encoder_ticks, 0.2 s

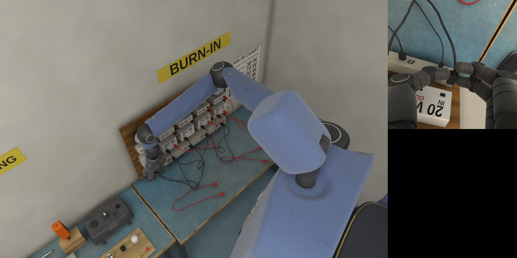R joints 84 27 -107 98 -71 -20 69, 782 -91 167, 20 -6 -98, -3 100 -6, 8, tips 0 -15 159, 15 14 158, -15 16 161. Torso joints 919. Base. Camera 8 395 1424, 47 -50 -73, -78 -61 -8
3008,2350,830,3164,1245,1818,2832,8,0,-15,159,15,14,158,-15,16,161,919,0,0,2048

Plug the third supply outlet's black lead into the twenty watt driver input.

3002,2347,832,3128,1255,1821,2807,0,0,-1,150,15,8,155,-15,1,154,919,0,0,2048
